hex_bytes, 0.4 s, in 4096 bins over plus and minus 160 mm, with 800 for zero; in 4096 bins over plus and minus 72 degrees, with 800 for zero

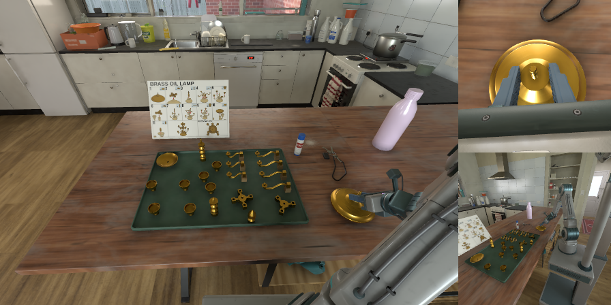R 460 583 442, -13 69 71, 98 0 18, 35. Base. Camera 1543, 0 65 76, 100 0 0

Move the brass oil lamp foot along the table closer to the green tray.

7728038827FB7FE800C56800800800
